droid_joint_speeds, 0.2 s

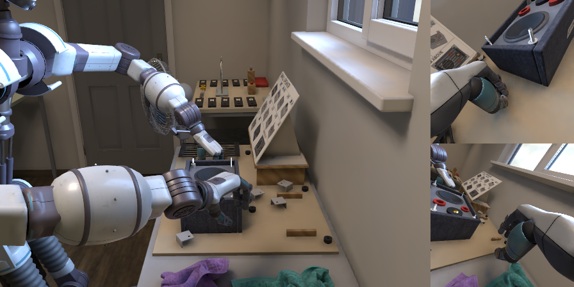R joints 71 71 -76 106 114 -18 -41, 680 -261 1035, 31 34 -89, 59 66 46, 40, tips 21 27 153, 33 88 155, 9 88 155. L joints 80 67 -98 111 53 -34 30, 604 280 885, 0 0 -100, -86 52 0, 5, tips 21 -43 153, 34 -69 154, 9 -68 154. Torso joints 551. Base. Camera 657 -1185 1588, -2 93 -37, 100 1 -3

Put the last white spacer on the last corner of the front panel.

[-0.01, 0.01, 0.00, 0.01, 0.01, 0.00, -0.01, 0.66, 0.000, 0.000, 0.000, 0.000, 0.000, 0.000, 0.000, 0.000, 0.000, 0.19, 0.09, 0.12, 0.18, 0.27, -0.25, -0.12, 1.00, 0.002, -0.010, -0.002, -0.001, 0.007, -0.002, 0.001, 0.005, -0.003, 0.001, 0.000, 0.000, 0.00]
